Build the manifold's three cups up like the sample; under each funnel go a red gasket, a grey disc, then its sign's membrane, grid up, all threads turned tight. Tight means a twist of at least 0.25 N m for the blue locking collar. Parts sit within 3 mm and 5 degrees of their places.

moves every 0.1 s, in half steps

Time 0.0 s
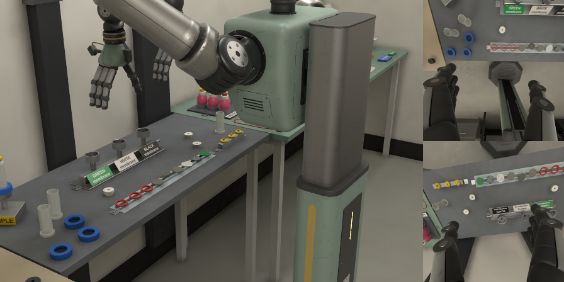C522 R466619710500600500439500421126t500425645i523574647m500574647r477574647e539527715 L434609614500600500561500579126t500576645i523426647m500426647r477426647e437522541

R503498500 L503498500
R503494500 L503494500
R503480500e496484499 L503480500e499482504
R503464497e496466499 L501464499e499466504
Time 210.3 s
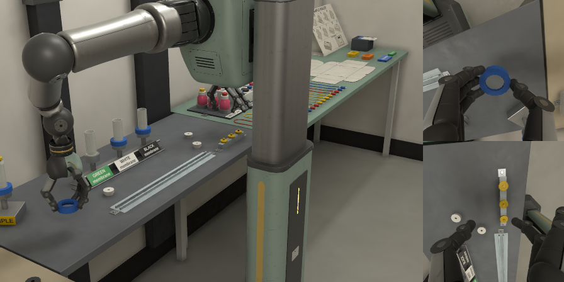C522 R509664751502600499583498445066t500457645i523603629m500541646r477602629e570558768 L400673586500600500416500445051t500537644i523476646m500469647r477477646e416561524

L505454589500472500500
L503452592500472500500
L504454591500472500500
L505454589500472500500e445488581
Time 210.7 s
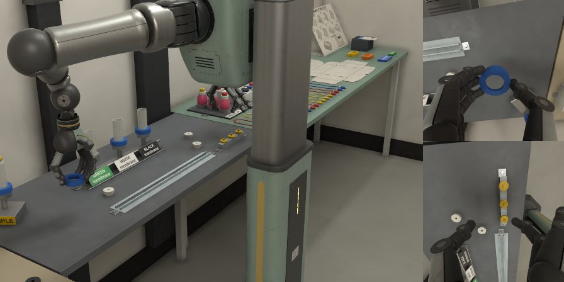C522 R509665751502600499583497445066t500457645i523603629m500541646r477602629e570558768 L400664603500600500428500431051t500537644i523476646m500469647r477477646e404562537

L507456591500472500500e446480585
L505456592500472500500e453486587
L505458592501472501500e459480590
Re497498503 L504460593503470503500e464460596
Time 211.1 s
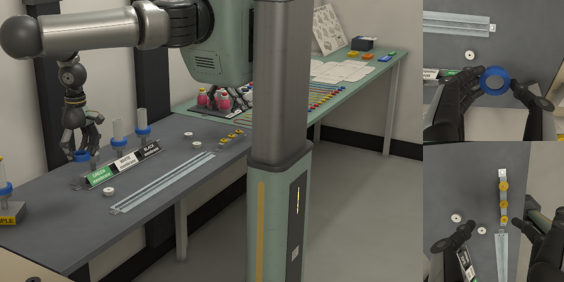C522 R509665751502600499583497445066t500457645i523603629m500541646r477602629e570558768 L401653626499600500446500416051t500537644i523476646m500469647r477477646e394557556

L504462593504470504500e471456597
L505462595504472504500e480452603
L507466593503472503500e487460604
L505470595501472504500e493470602
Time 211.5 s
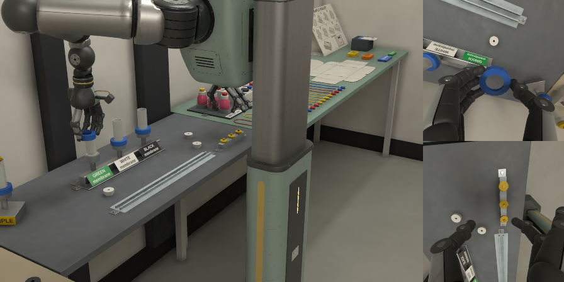C522 R509665751502600498583497445066t500457645i523603629m500541646r477602629e570558768 L402646648496600501466500406051t500537644i523476646m500469647r477477646e389547579

L505480595503472506500e501470605
L504488591503472506500e508474603
L504502574503472506500
L505516554503472506500
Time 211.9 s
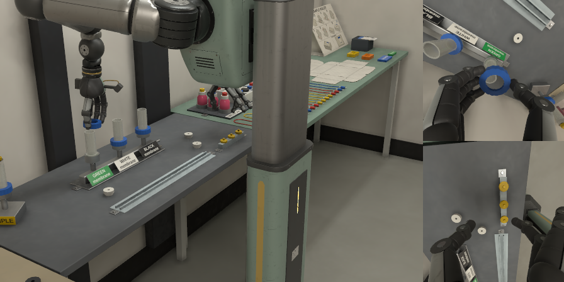C522 R510665751502600498583497445066t500457645i523603629m500541646r477602629e570558768 L403645666491600501487500401051t500537644i523476646m500469647r477477646e390543600

L502522528503474503500
L500522508501476501500
L500512500500484500500
hold
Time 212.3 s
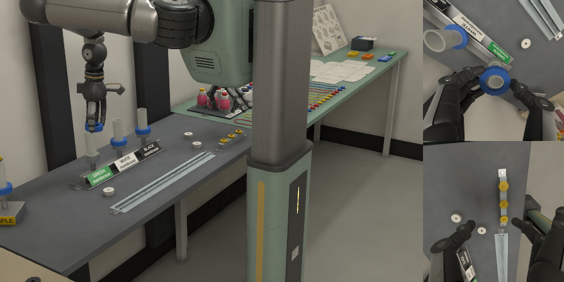C522 R509665751502600498583497445066t500457645i523603629m500541646r477602629e570558768 L403649669491600500502500400051t500537644i523476646m500469647r477477646e390547606

hold
hold
L500500497
L499500496
L497500494
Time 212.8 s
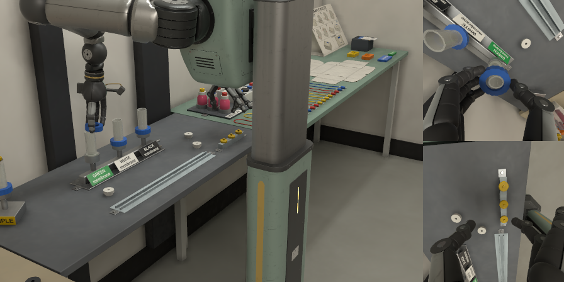C522 R509665751502600498583497445066t500457645i523603629m500541646r477602629e571558768 L403649669491600500502500400051t500537644i523476646m500469647r477477646e390547606

hold
hold
hold
L500502497
L497504494
